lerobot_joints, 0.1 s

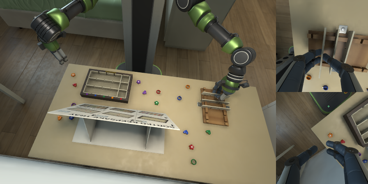R joints 20 -13 107 -40 -102 -83, 324 -380 114, -1 0 -100, 53 85 0, 22, tips 0 -20 146, 12 19 146, -12 19 146. L joints 41 -6 91 26 -60 130, 384 440 48, -10 0 -99, 99 -1 -10, 0, tips 0 8 144, 12 -7 147, -12 -7 146. Torso joints 761. Base. Camera 797 56 730, -48 -3 -88, -11 99 3
{"right_j1.pos": 19.6, "right_j2.pos": -12.6, "right_j3.pos": 107.1, "right_j4.pos": -39.8, "right_j5.pos": -101.8, "right_j6.pos": -83.3, "right_grip.pos": 18, "right_thumb_x.pos": 0.0, "right_thumb_y.pos": -20.1, "right_thumb_z.pos": 145.7, "right_index_x.pos": 11.5, "right_index_y.pos": 19.1, "right_index_z.pos": 146.4, "right_middle_x.pos": -11.5, "right_middle_y.pos": 19.1, "right_middle_z.pos": 146.4, "left_j1.pos": 40.8, "left_j2.pos": -5.9, "left_j3.pos": 90.7, "left_j4.pos": 25.5, "left_j5.pos": -60.4, "left_j6.pos": 130.5, "left_grip.pos": 0, "left_thumb_x.pos": 0.0, "left_thumb_y.pos": 8.0, "left_thumb_z.pos": 144.4, "left_index_x.pos": 11.5, "left_index_y.pos": -6.9, "left_index_z.pos": 147.0, "left_middle_x.pos": -11.5, "left_middle_y.pos": -7.4, "left_middle_z.pos": 146.1, "t1.pos": 761.3, "forward.pos": 0.0, "left.pos": 0.0, "turn_left.pos": 0.0}

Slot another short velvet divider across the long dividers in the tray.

{"right_j1.pos": 19.7, "right_j2.pos": -12.7, "right_j3.pos": 107.1, "right_j4.pos": -39.8, "right_j5.pos": -101.7, "right_j6.pos": -83.4, "right_grip.pos": 18, "right_thumb_x.pos": 0.0, "right_thumb_y.pos": -19.6, "right_thumb_z.pos": 145.7, "right_index_x.pos": 11.5, "right_index_y.pos": 19.2, "right_index_z.pos": 146.4, "right_middle_x.pos": -11.5, "right_middle_y.pos": 19.2, "right_middle_z.pos": 146.4, "left_j1.pos": 37.5, "left_j2.pos": -8.9, "left_j3.pos": 99.2, "left_j4.pos": 25.1, "left_j5.pos": -66.4, "left_j6.pos": 131.5, "left_grip.pos": 0, "left_thumb_x.pos": 0.0, "left_thumb_y.pos": -11.0, "left_thumb_z.pos": 134.4, "left_index_x.pos": 11.5, "left_index_y.pos": 10.8, "left_index_z.pos": 138.6, "left_middle_x.pos": -11.5, "left_middle_y.pos": 7.4, "left_middle_z.pos": 139.4, "t1.pos": 761.3, "forward.pos": 0.1, "left.pos": 0.0, "turn_left.pos": 0.0}
